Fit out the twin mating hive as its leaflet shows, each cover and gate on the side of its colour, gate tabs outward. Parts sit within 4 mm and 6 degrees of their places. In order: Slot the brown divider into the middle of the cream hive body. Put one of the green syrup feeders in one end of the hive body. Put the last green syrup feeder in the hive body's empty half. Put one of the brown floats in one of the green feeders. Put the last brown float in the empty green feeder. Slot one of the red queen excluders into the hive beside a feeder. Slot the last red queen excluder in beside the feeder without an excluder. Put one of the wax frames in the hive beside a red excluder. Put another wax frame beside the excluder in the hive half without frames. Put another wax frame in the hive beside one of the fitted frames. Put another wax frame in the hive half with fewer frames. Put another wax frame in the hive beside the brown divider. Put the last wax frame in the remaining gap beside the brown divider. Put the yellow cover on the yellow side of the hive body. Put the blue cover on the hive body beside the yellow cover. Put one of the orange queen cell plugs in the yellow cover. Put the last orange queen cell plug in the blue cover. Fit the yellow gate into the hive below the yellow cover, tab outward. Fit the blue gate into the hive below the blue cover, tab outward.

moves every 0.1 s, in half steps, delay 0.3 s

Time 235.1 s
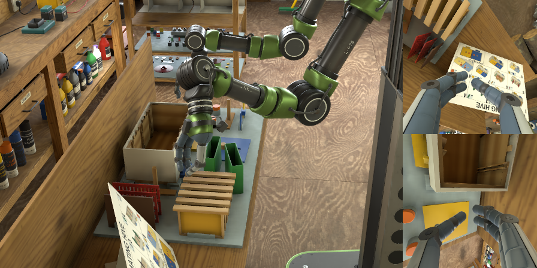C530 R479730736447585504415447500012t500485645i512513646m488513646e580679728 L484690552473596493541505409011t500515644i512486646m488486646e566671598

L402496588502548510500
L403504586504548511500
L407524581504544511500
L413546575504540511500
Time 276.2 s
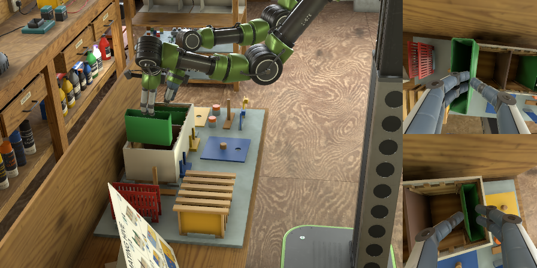C530 R467723714470591529524478595020t500481645i512518647m488518646e568666747 L456703652485599501517502599000t500507644i512493646m488493646e546666650

L507504501498500496500
L500502503498500493500
L493502502498500490500
L490504502498500490500
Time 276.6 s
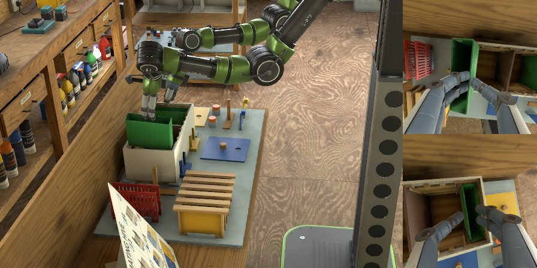C530 R466723714470591529524477595020t500481645i512518647m488518646e568666747 L457706652485599500517502599000t500507644i512493646m488493646e546666650

L491502498497500495500
L495500496494500498500
L500500500492500501500
L504504511487500502500
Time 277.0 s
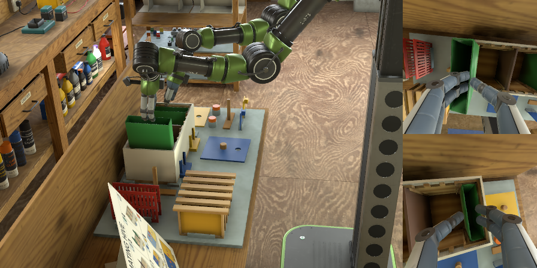C530 R466723714470591529524478595020t500481645i512518647m488518646e568666747 L456708652491600499517502599000t500507644i512493646m488493646e542663650

L506512518485500503500
L507516522483500504500
L507522522483500504500
L507524519483500504500
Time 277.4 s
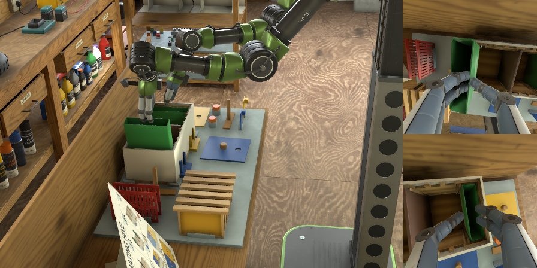C530 R467723714470591529524477595020t500481645i512518647m488518646e568666747 L455709652491599494517508598000t500507644i512493646m488493646e543664652

L505516512
hold
hold
hold
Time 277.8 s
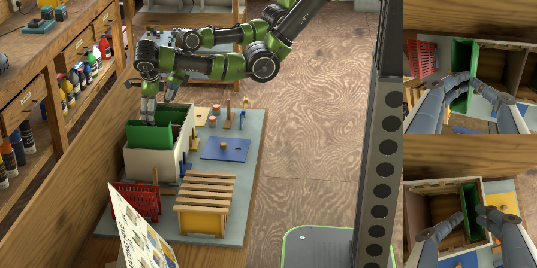C530 R466723714470591529524478595020t500481645i512518647m488518646e568666747 L456713655489598484517518597000t500507644i512493646m488493646e545666655

hold
hold
hold
hold
hold
